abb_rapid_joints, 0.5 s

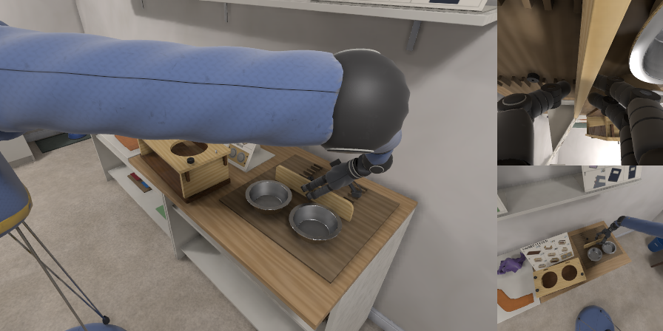R joints 89 60 -121 70 -38 48 -56, 819 -529 71, 9 67 -73, -99 16 2, 26, tips 0 -25 177, 15 23 178, -15 23 178. Torso joints 785. Base. Camera 55 -794 685, 68 48 -56, 57 -82 0
MoveAbsJ [89.0,59.8,-121.1,70.0,-37.8,48.3,-56.3], vmax, fine, tool0;
g_MoveTo 26.0;
Set_thumb [0.0,-25.3,176.6];
Set_index [15.2,23.2,178.0];
Set_middle [-15.2,23.2,178.5];
Set_torso [784.8];
Set_base [0.0,0.0,0.0];

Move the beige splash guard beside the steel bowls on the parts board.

MoveAbsJ [93.1,60.8,-124.0,71.2,-38.6,49.4,-55.8], vmax, fine, tool0;
g_MoveTo 28.1;
Set_thumb [0.0,-26.6,176.5];
Set_index [15.2,25.0,178.0];
Set_middle [-15.2,25.0,178.5];
